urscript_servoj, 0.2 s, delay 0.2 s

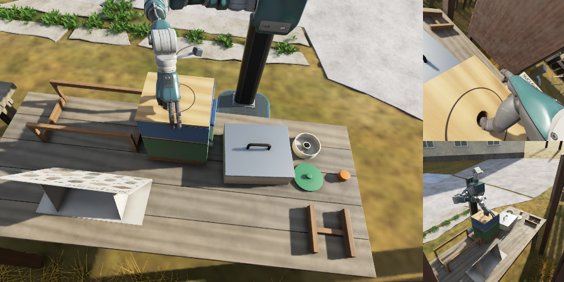R joints 108 67 -98 87 91 -67 9, 592 -355 315, -8 -1 -100, 98 19 -8, 96, tips 19 7 123, 27 144 96, 3 133 117, -10 40 66, -22 39 59. Torso joints 620. Base. Camera 1141 -216 1052, -50 0 -87, -9 99 5
servoj([1.8920, 1.1776, -1.7052, 1.5248, 1.5923, -1.1775, 0.1652])
rq_move(0)
set_thumb([0.019, 0.007, 0.123])
set_index([0.027, 0.144, 0.096])
set_middle([0.003, 0.133, 0.117])
set_ring([-0.010, 0.040, 0.066])
set_little([-0.022, 0.039, 0.059])
set_torso([0.620])
set_base([0.000, 0.000, 0.0000])

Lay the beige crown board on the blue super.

servoj([1.9005, 1.1731, -1.6973, 1.5158, 1.5972, -1.1942, 0.1602])
set_thumb([0.020, 0.006, 0.125])
set_index([0.027, 0.145, 0.096])
set_middle([0.003, 0.133, 0.118])
set_little([-0.021, 0.039, 0.060])
